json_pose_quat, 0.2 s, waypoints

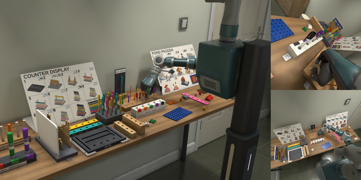R 580 -51 50, 11 4 -99, -31 95 0, 4, tips 18 33 106, 18 61 107, 7 44 74, -10 40 66, -21 40 60. Base. Camera -709 1152 785, 71 -60 -37, -64 -77 4
{"arm": {"position": [0.580, -0.051, 0.050], "rotation": [0.057, -0.156, 0.986, 0.010], "gripper": 0.004, "thumb": [0.018, 0.033, 0.106], "index": [0.018, 0.061, 0.107], "middle": [0.007, 0.044, 0.074], "ring": [-0.010, 0.040, 0.066], "little": [-0.021, 0.040, 0.060]}, "base": [0.000, 0.000, 0.000]}

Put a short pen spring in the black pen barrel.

{"arm": {"position": [0.580, -0.055, 0.039], "rotation": [0.057, -0.152, 0.987, 0.006], "gripper": 0.005, "thumb": [0.018, 0.033, 0.107], "index": [0.017, 0.061, 0.108], "ring": [-0.010, 0.041, 0.066], "little": [-0.021, 0.040, 0.059]}}
